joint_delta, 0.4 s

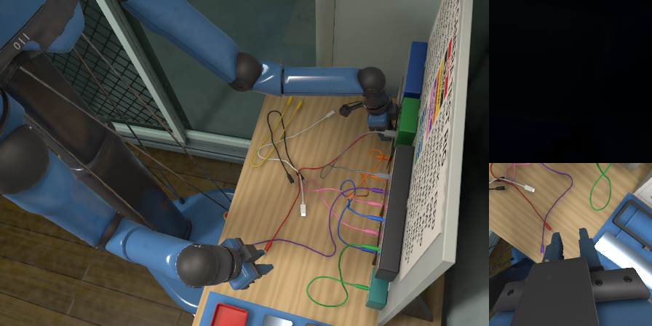R joints 9 -8 130 24 -104 -45, 427 -184 244, 34 34 -88, 72 -70 0, 28. L joints 10 26 63 3 -71 -10, 651 301 100, 31 0 -95, 0 -100 0, 28. Torso joints 801. Base. Camera 599 -380 1156, -27 41 -87, 95 28 -16

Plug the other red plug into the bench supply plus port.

R500499501500500500500 L509426663501411496507 B500500500
